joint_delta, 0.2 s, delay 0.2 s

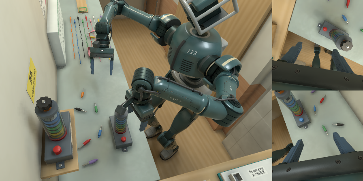R joints 111 53 -100 105 -72 56 -8, 507 -133 202, 31 51 -80, 85 -52 0, 80. L joints 109 34 -88 74 102 -106 -140, 528 207 252, 1 0 -100, -5 -100 0, 80. Torso joints 365. Base. Camera 788 509 856, -42 -52 -74, -84 54 9

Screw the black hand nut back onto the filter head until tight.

done
